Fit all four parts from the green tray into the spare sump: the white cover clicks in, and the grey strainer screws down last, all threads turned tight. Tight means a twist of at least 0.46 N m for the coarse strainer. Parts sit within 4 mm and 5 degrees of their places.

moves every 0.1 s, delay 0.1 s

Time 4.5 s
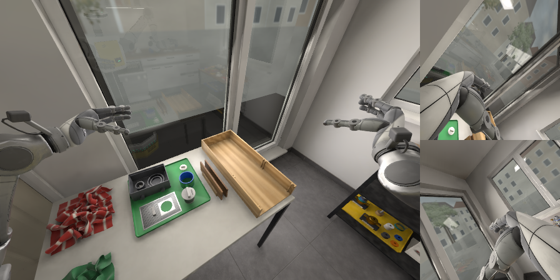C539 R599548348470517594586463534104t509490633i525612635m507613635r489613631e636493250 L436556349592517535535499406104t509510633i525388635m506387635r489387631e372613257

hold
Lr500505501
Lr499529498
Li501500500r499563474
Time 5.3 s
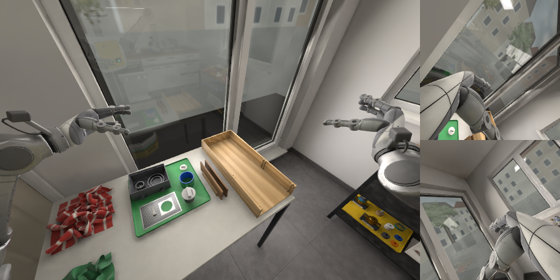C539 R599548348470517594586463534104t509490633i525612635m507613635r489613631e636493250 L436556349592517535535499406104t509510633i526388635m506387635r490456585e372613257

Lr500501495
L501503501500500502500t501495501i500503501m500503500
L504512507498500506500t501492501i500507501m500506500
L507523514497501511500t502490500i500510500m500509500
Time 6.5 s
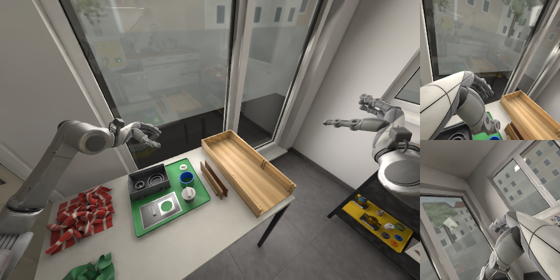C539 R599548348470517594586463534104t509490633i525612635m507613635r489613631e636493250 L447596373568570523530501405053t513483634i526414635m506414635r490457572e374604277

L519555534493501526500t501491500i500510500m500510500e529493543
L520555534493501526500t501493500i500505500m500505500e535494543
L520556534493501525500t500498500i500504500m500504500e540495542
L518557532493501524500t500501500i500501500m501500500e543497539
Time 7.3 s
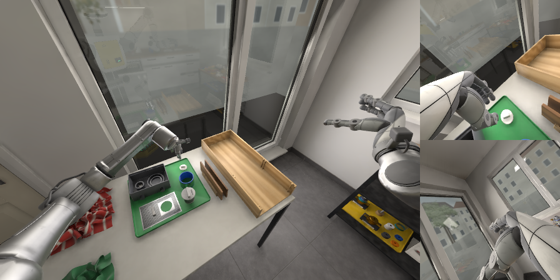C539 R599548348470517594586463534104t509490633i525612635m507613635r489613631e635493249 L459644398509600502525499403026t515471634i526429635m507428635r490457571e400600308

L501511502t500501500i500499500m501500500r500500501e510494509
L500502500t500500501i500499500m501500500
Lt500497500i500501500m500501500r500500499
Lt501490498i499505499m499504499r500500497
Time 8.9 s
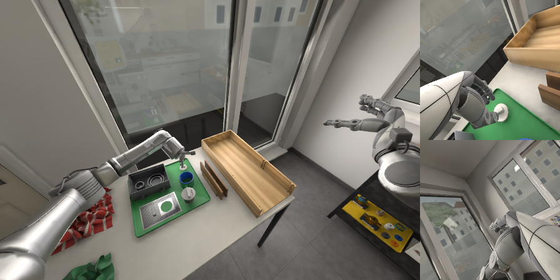C539 R599548348470517594586463534104t509490633i525612635m507613635r489613631e636493249 L460663400500600500514500401023t515468634i525429635m506429635r489457571e404598311

L499515499t501495500i500504500m500504500
L499512499t501495500i500504500m500504500
L499507499t501496500i500504500m500504500
Lt501496500i500504500m501504500
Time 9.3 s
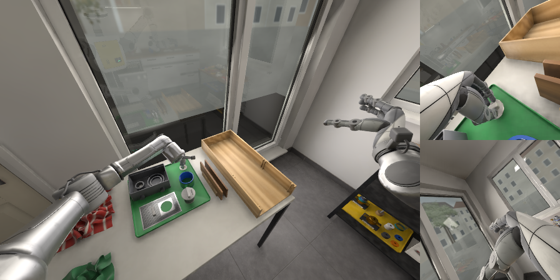C539 R599548348470517594586463534104t509490633i525612635m507613635r489613631e636493249 L459668400500600500514500401012t516462635i525433635m506434635r489457571e405599310

Li500504500m501504500
Lt500499500i500501500m501500500
Lt501493498i499502499m499502499r500500499
Lt501486495i499505498m499505497r500500497
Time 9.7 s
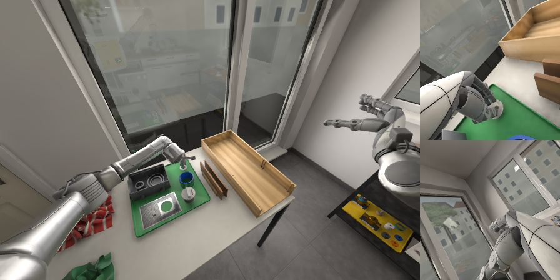C539 R599548348470517594586463534104t509490633i525612635m507613635r489613631e636493249 L460668400500600500514500401010t516462635i526436636m507435636r489457571e405600310

Lt502482493i499507497m499508496
Lt502484494r500500497
L499497498t501484494i499509497m500508497r500500497
L494488495500499500500t501485495r500500497
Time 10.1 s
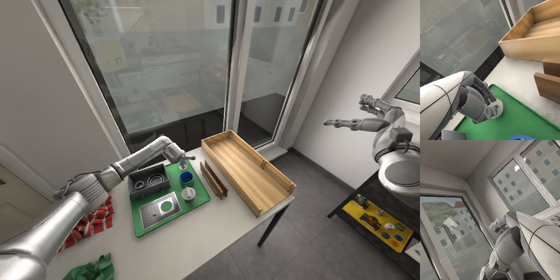C539 R599548348470517594586463534104t509490633i525612635m507613635r489613631e636493249 L459668400500600500514500401007t517459634i526436635m507436635r489457567e405600310

L488476491500497500500t501484495r500500497
L480462487500494500500t501484494r500499497
L475453483500492500500t501484494r500499497e472485493
L468453478500490500500t501484494r500499497
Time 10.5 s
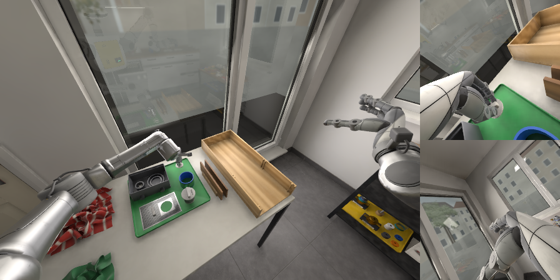C539 R599548348470517594586463534104t509490633i525612635m507613635r489613631e636493249 L454657396500600501520501402007t517459634i526436635m507436635r489456564e398596309

L462461473499488500500t501484494
L455473469499486500500t501484494r500499498
L451484467499485500500t502484494e466492474
L448494465499484500500t502484494r500499499e468496470
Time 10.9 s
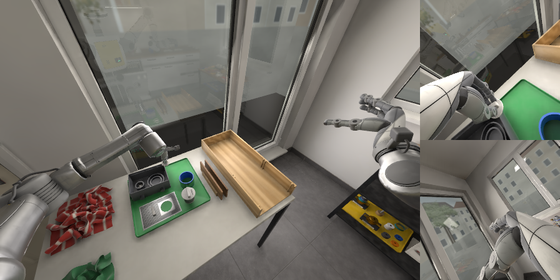C539 R599548348470517594586463534104t509490633i525612635m507613635r489613631e636493249 L435642383500600501539501408007t517459634i526436635m507436635r489455561e380589299

L448501465499484500500t502484494r500499499
L450509466499484500500t502484494
L453516468499485500500t502484494
L462517474499488500500t502484494
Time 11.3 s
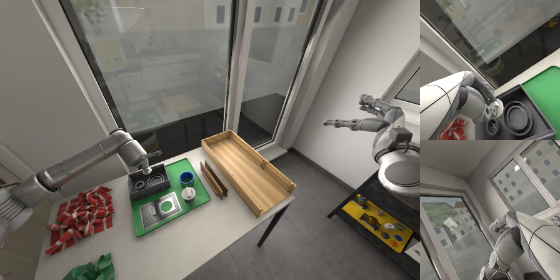C539 R599548348470517594586463534104t509490633i525612635m507613635r489613631e636493249 L418644371500600501556501417007t517459634i526436635m507436635r489454560e371588289

L473513481500491500500t502484494
L486507490t502484494
L495503496t502484494
Lt502484494
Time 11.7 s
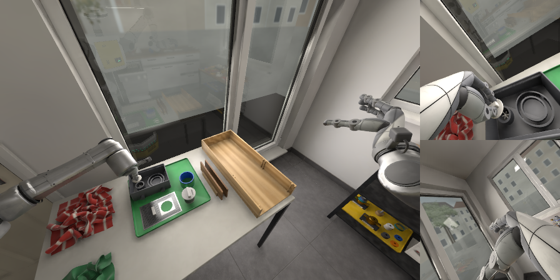C539 R599548348470517594586463534104t509490633i525612635m507613635r489613631e636493250 L408649365500600501565501424007t517459634i526436635m507436635r489454560e365588281

Lt502484494m499509496
L500500498500499501500t502484494
L501510498t502484494e505510500
L501519498501500502500e507515499
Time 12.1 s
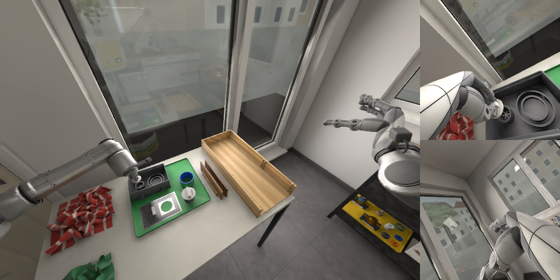C539 R599548348470517594586463534104t509490633i525612635m507613635r489613631e636493250 L408650365499600501565501424007t517459634i526436635m507436635r489454560e365588280

L501523498
L500519499
L500514499500500501500
L500511499
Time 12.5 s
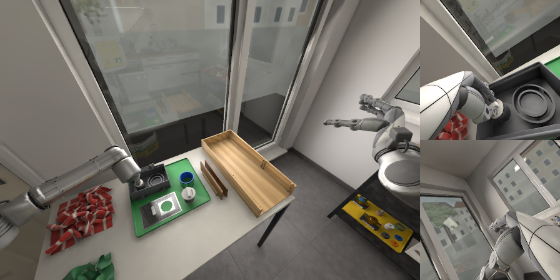C539 R599548348470517594586463534104t509490633i525612635m507613635r489613631e636493249 L408659365498600501565502424007t517459634i526436635m507436635r489454560e367593280

L500510499
L500511498
L499515497t502485495m499508497
L498518497t501484494i498508497m499507497
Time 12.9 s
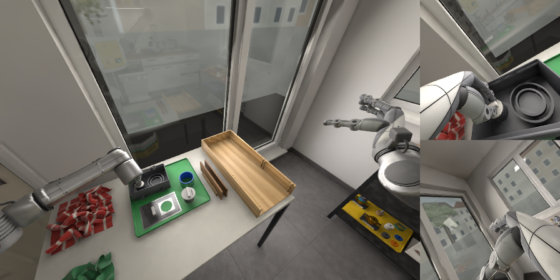C539 R599548348470517594586463534104t509490633i525612635m507613635r489613631e635493250 L408661366497600502565503424006t517458634i526436635m507436634r489454560e368594281

L498519497t501484495
Lt501485495
Lt501485495
Lt501485495
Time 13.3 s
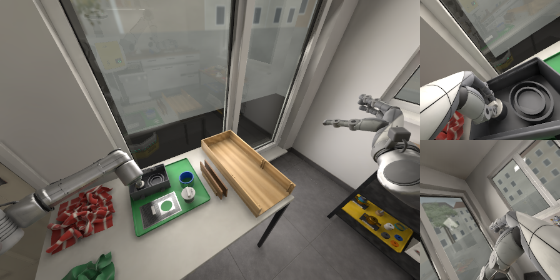C539 R599548349470517594586463534104t509490633i525612635m507613635r489613631e635494251 L408662366497600502565503424006t517458633i526435635m506435635r489454560e368595281

L498513498t501489496i499507498m500506498
L498507498t500496499i500502499m500502499
L498501498t500501500i500499500m500499500
L498499498
Lt500501500i500499500m500499500
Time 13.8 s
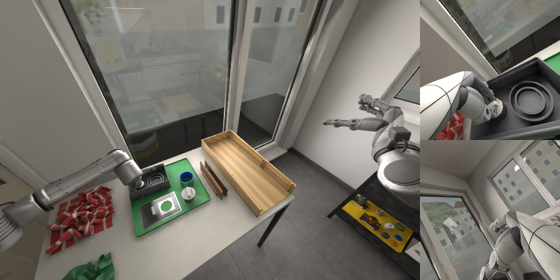C539 R599548349470517594586463534104t509490633i525612635m507613635r489613631e636493250 L408662365497600501565502424009t517459633i526434635m506434635r489454560e368594280

L499499498t500501500i500499500m500499500
Lt500503500i500497500m500497500
Lt499508500i500495500m500495500r500501503
Lt498509500i500496500r500501506
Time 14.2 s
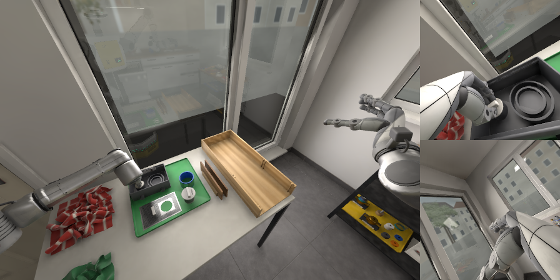C539 R599548348470517594586463534104t509490633i525612635m507613635r489613631e636493249 L408662364497600501565503424015t516462633i526431635m506431635r489454560e368594280

Lt499506501i500499500m500500501r500501507
L500490499500500499500t499506501i500498500m500498500r500501506
L500477499t499507500i500495500m500495500r500501505
L504470500499499499500t499509500i500491500m500490500r500501504e499491506
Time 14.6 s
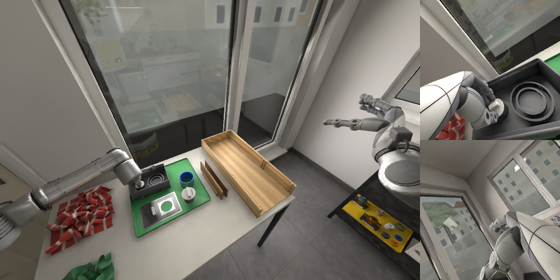C539 R599548348470517594586463534104t509490633i525612635m507613635r489613631e636493249 L408659364498600501565502424025t515470634i526428635m506429635r489455568e368593280

L511472501499497499500t498510500i500489500m500489500
L525481504499494499500t498511500i500489500m500489500
L539490506499490499500t498511500i500489500m500489500e526504534
L554497508499487500500t498511500i500489500m500489500e537497549
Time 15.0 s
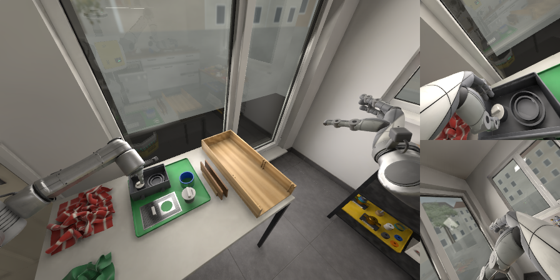C539 R599548348470517594586463534104t509490633i525612635m507613635r489613631e636493250 L418650366500600500571500430054t513484634i526414635m507414635r489456571e372592288

L563499509500485500500t498511500i500489500m500489500e546488559
L567499510500484500500t498511500i500489500m500489500e555484561
L567499509500484500500t498511500i500489500m500489500e562481558
L566499509500484500500t498509500i500491500m500491500e567478552
